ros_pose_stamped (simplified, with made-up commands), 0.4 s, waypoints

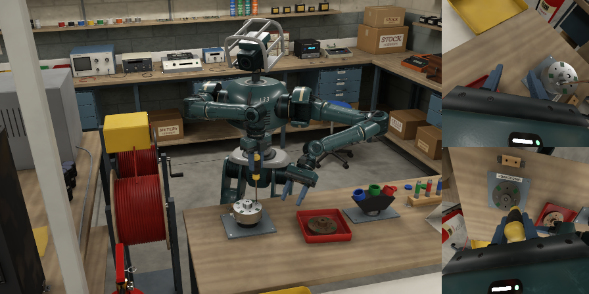R 453 107 254, 0 0 -100, -79 62 1, 29. L 493 248 154, 66 -25 -70, -35 -94 0, 52. Base. Camera 1789 441 962, -86 -30 -42, -32 95 -3
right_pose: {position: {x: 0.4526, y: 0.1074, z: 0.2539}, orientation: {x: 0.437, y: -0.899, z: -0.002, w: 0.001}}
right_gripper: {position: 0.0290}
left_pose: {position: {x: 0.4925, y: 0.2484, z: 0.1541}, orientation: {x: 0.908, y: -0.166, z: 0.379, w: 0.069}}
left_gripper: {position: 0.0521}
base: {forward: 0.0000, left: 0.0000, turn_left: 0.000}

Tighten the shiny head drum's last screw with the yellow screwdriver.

right_pose: {position: {x: 0.4542, y: 0.1075, z: 0.2531}, orientation: {x: 0.801, y: -0.599, z: -0.001, w: 0.001}}
right_gripper: {position: 0.0000}
left_pose: {position: {x: 0.4925, y: 0.2485, z: 0.1540}, orientation: {x: 0.908, y: -0.166, z: 0.379, w: 0.069}}
base: {forward: 0.0000, left: 0.0001, turn_left: 0.000}
